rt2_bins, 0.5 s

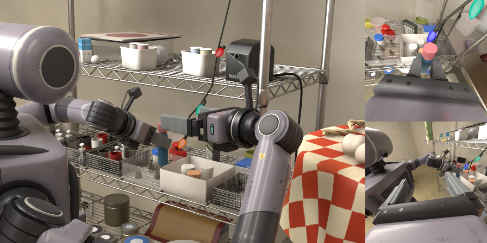R 377 -119 343, -29 96 -7, 96 29 -3, 94. L 492 223 188, 86 17 -47, 19 -98 -1, 25. Camera -75 -937 581, 46 85 -25, 88 -47 2

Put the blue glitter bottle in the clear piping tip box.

0 128 128 128 128 128 128 0 144 221 113 129 125 129 255
